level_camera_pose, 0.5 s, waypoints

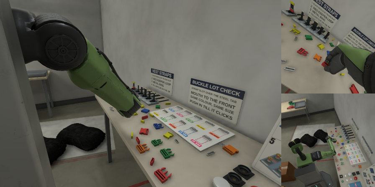R -113 338 836, 3 100 5, 85 -6 53, 5, tips 15 37 124, 24 57 125, 7 56 126, -10 42 56. Base. Camera 439, 0 32 95, 100 -1 0
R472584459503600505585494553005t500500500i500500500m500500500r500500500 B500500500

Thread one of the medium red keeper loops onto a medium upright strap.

R472575490504600505560493579000t502514494i499494498m499492497r499501499
